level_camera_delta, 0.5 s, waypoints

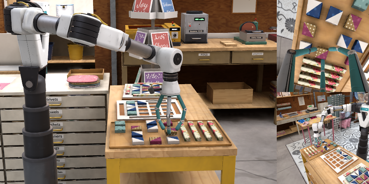R 123 569 1580, 0 100 0, 17 0 99, 49, tips 0 -31 199, 27 15 199, -27 15 199. Base. Camera 605, 0 25 97, 100 1 0

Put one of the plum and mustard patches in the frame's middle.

R489464541500501501485t500504499i493496499m506497499 B500500500
